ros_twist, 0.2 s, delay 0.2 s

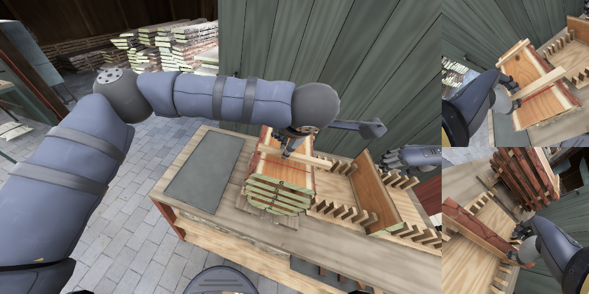R 447 -631 1056, 18 -11 -98, 31 95 -5, 34, tips 15 22 124, 21 71 125, 4 71 125, -12 72 122, -28 74 109. L 426 -188 1186, 0 0 -100, -93 36 0, 13, tips 14 -33 124, 23 -61 125, 7 -61 125, -10 -43 56, -22 -42 51. Base. Head 0 45. Camera 132 0 1499, 71 0 -71, 0 -100 0

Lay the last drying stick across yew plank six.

right_twist: {linear: {x: -0.003, y: -0.001, z: -0.105}, angular: {x: 0.00, y: 0.00, z: 0.00}}
right_gripper: {position: 0.034}
right_thumb: {thumb_x: 0.000, thumb_y: 0.000, thumb_z: 0.000}
right_index: {index_x: 0.000, index_y: 0.000, index_z: 0.000}
right_middle: {middle_x: 0.000, middle_y: 0.000, middle_z: 0.000}
right_ring: {ring_x: 0.000, ring_y: 0.000, ring_z: 0.000}
right_little: {little_x: 0.000, little_y: 0.000, little_z: 0.000}
left_twist: {linear: {x: -0.001, y: 0.003, z: -0.083}, angular: {x: 0.00, y: 0.00, z: 0.00}}
left_gripper: {position: 0.000}
left_thumb: {thumb_x: 0.000, thumb_y: 0.000, thumb_z: 0.000}
left_index: {index_x: 0.000, index_y: 0.000, index_z: 0.000}
left_middle: {middle_x: 0.000, middle_y: 0.000, middle_z: 0.000}
left_ring: {ring_x: 0.000, ring_y: 0.000, ring_z: 0.000}
left_little: {little_x: 0.000, little_y: 0.000, little_z: 0.000}
cmd_vel: {linear: {x: 0.000, y: 0.000}, angular: {z: 0.00}}
head: {pan: 0.00, tilt: 0.00}
